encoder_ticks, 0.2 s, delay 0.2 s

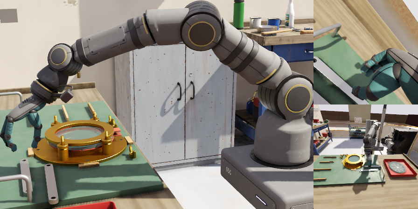R joints 2 45 -24 69 45 38 -44, 653 -133 99, 1 0 -100, 100 2 1, 32, tips 12 18 104, 18 61 105, 4 62 105. Torso joints 529. Base. Camera 645 873 476, -28 -92 -29, -95 30 -1
2074,2560,1776,2829,2556,2482,1552,32,12,18,104,18,61,105,4,62,105,529,0,0,2048

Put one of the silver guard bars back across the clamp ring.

2070,2582,1785,2836,2564,2444,1556,32,12,17,104,18,62,105,4,62,105,529,0,0,2048
